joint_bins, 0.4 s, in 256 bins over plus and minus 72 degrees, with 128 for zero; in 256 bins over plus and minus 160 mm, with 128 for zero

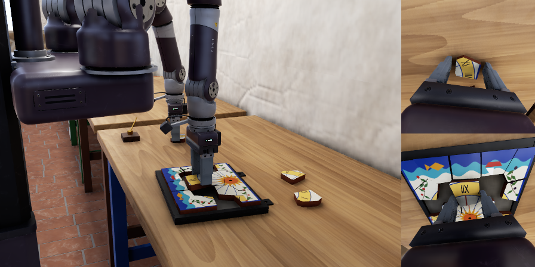R joints -30 38 52 93 7 -3 31, 303 -50 51, 1 -1 -100, 14 99 0, 54. L joints 27 58 36 65 0 20 -50, 432 380 24, 0 0 -100, 38 93 0, 73. Torso joints 883. Base. Camera -136 -828 431, 47 84 -29, 87 -49 1

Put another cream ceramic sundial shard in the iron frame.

127 131 129 125 127 127 130 110 128 128 128 128 128 128 128 197 128 128 128 128
